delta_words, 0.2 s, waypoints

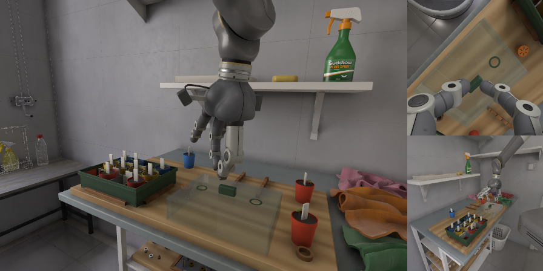R 39 143 413, -9 99 13, -26 -15 95, 14, tips 0 -20 176, 30 125 157, 0 17 178, -30 124 157. Base. Camera 294, 1 19 98, 100 -3 0

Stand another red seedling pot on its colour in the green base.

R right 57 down 1 near 24 ccw 8 tipright 1 close 1t500501500i500499501m500500500r500500501 B500500500
